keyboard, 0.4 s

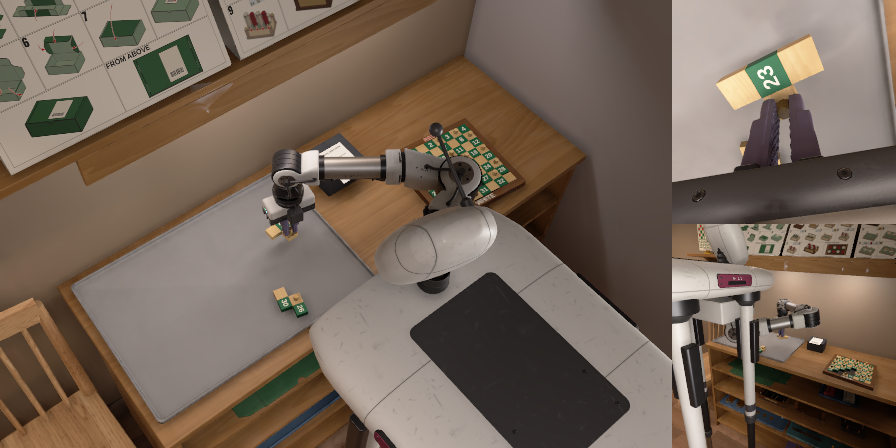R -70 1492 1027, 0 100 0, 88 0 47, 11. Base. Camera 1593, 2 82 57, 100 -3 0

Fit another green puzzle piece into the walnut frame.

> d87 r5 w42 e18 x10
